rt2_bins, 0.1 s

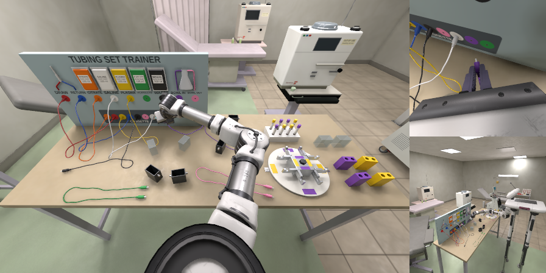R 893 214 109, 52 30 -80, 51 -86 0, 10. Base. Head 0 45. Camera 252 0 627, 71 0 -71, 0 -100 0

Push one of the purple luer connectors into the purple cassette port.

0 131 136 125 128 128 107 255 128 128 128 128 128
